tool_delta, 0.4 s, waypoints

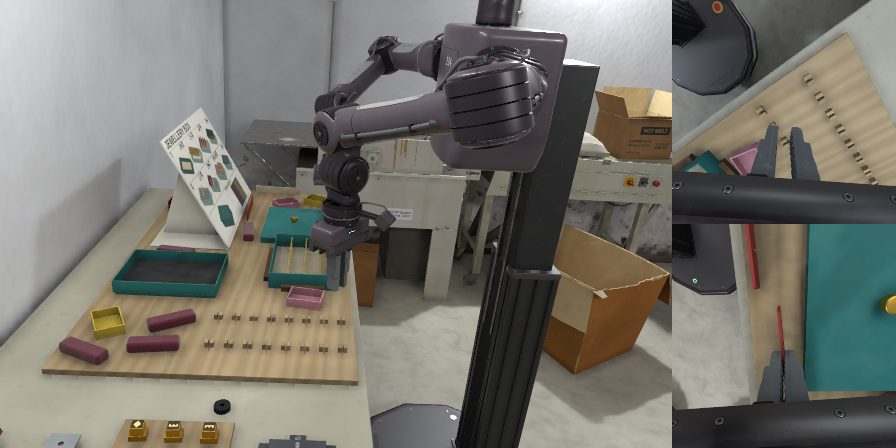R 22 537 1408, 0 100 -1, -100 0 -8, 2. L 31 469 858, 1 100 0, -63 0 -78, 12. Base. Camera 592, 2 38 92, 100 -6 0

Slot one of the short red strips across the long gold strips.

R577524450499500545498 L500500500 B500500500
